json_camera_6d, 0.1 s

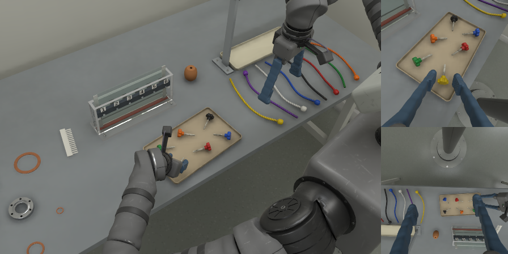R 232 -110 1064, -5 63 77, -68 54 -49, 124. L -44 108 1277, 23 5 97, 91 34 -23, 38. Camera 1118, 5 -63 -77
{"right": {"position": [0.232, -0.110, 1.064], "rotation": [0.727, 0.551, -0.409, -0.685, 0.543, -0.486], "gripper": 0.124}, "left": {"position": [-0.044, 0.108, 1.277], "rotation": [0.345, -0.938, -0.039, 0.909, 0.344, -0.235], "gripper": 0.038}}

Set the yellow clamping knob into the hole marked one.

{"right": {"position": [0.232, -0.110, 1.064], "rotation": [0.727, 0.551, -0.409, -0.685, 0.543, -0.486], "gripper": 0.124}, "left": {"position": [-0.043, 0.118, 1.299], "rotation": [0.349, -0.936, -0.043, 0.909, 0.349, -0.228], "gripper": 0.038}}
